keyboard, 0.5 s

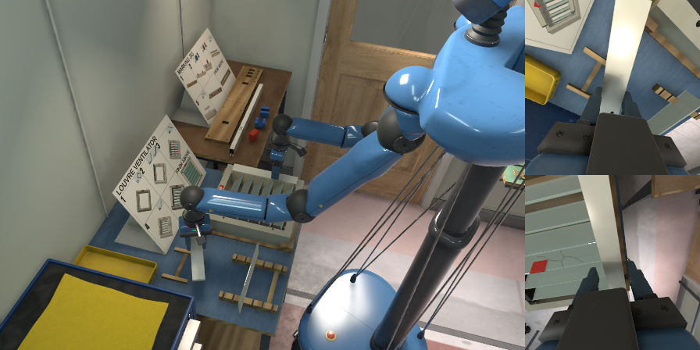R 131 1189 1233, 0 100 0, 24 0 97, 54. L -140 1197 877, 1 100 0, 99 -1 16, 38. Base. Camera 1292, 4 70 71, 100 -6 0

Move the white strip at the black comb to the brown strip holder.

L> a30 f48 s22 e19 x38
